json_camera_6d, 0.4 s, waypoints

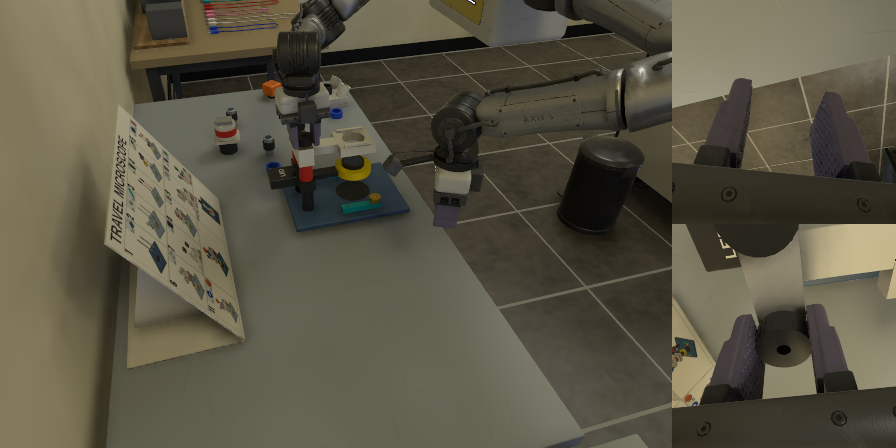R -64 -172 998, 1 77 64, 95 -20 23, 32. L 191 -23 866, 1 77 64, 19 -63 75, 44. Base. Camera 694, -1 -77 -64
{"right": {"position": [-0.064, -0.172, 0.998], "rotation": [-0.303, -0.606, 0.735, 0.953, -0.199, 0.228], "gripper": 0.032}, "left": {"position": [0.191, -0.023, 0.866], "rotation": [-0.981, -0.120, 0.153, 0.195, -0.626, 0.755], "gripper": 0.044}, "base": [0.000, 0.000, 0.000]}

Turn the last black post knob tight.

{"right": {"position": [-0.064, -0.172, 0.998], "rotation": [-0.115, -0.633, 0.766, 0.993, -0.080, 0.083], "gripper": 0.047}, "left": {"position": [0.191, -0.023, 0.866], "rotation": [-0.981, -0.120, 0.153, 0.194, -0.626, 0.755], "gripper": 0.044}, "base": [0.000, 0.000, 0.000]}
